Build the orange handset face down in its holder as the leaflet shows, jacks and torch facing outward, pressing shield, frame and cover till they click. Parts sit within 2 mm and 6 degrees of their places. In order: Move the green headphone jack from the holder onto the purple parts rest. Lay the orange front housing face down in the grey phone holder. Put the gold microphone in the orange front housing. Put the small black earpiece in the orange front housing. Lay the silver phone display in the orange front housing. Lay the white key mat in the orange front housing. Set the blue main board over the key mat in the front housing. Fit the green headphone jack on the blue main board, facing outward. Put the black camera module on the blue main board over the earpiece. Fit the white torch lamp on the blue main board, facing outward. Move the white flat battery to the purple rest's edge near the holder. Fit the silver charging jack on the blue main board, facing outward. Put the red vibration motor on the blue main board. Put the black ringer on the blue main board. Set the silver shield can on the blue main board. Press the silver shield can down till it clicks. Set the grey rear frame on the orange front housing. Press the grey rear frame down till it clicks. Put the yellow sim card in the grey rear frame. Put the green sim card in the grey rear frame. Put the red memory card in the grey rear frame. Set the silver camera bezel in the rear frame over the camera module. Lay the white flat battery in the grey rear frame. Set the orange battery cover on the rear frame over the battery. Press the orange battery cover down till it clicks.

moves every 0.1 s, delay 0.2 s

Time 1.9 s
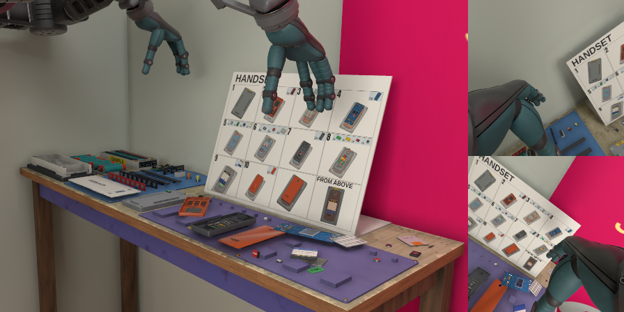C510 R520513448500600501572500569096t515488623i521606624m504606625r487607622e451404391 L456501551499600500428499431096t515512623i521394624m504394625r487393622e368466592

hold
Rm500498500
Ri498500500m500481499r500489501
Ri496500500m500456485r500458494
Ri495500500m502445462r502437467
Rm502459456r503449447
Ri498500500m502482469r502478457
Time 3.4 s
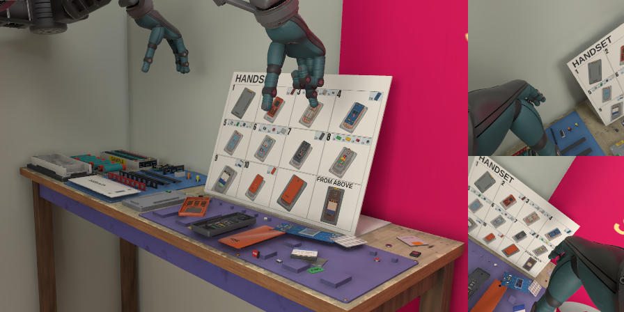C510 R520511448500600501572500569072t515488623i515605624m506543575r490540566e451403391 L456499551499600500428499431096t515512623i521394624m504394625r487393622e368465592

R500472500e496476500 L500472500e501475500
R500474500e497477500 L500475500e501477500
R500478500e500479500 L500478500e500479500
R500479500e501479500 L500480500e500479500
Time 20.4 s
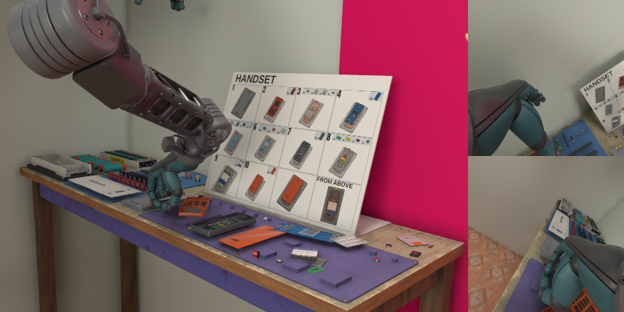C510 R462571492494600499434496575002t518535606i519558608m506545563r490543556e447488404 L453462549499600500428499430096t515512623i521394624m504394625r487393622e394409612

Rt500503499i500497498
Rt500499500i500499500
Rt500498500i500502500
hold
Ri500503500m500500502r500499502
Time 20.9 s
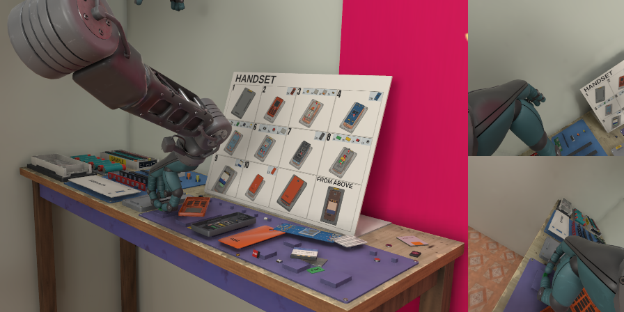C510 R462571492494600500434496575002t518534606i519558608m506545563r490543556e447488404 L453462549499600500428499430096t515512623i521394624m504394625r487393622e394409612

Rm500499506r500499505
R500499500m500500506r500499505
R500496500m500500506r500499506
R502492502i499500500m500500505r500499505
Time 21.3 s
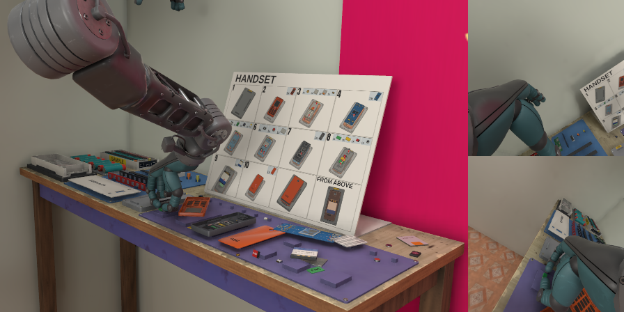C510 R462571492494600500434496575004t518533606i519561608m506544565r490542558e447488404 L453462549499600500428499430096t515512623i521394624m504394625r487393622e394409612

R505487504m500499504r500499504
R506487505m500500502
Rm500500502r500500501
Rr500500501
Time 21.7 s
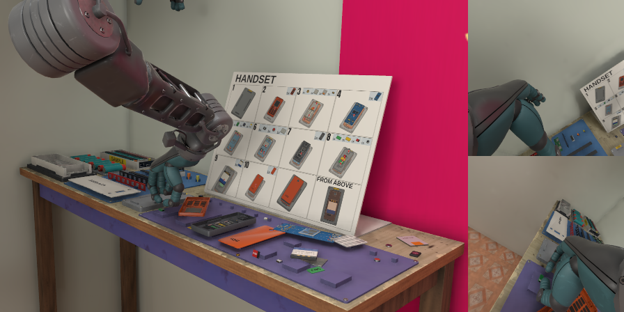C510 R463567493494600499434496575004t518533606i518561608m506544572r490541565e447488404 L453462549499600500428499430096t515512623i521394624m504394625r487393622e394409612

R499500500
hold
Re507497498
R501500500e522491494
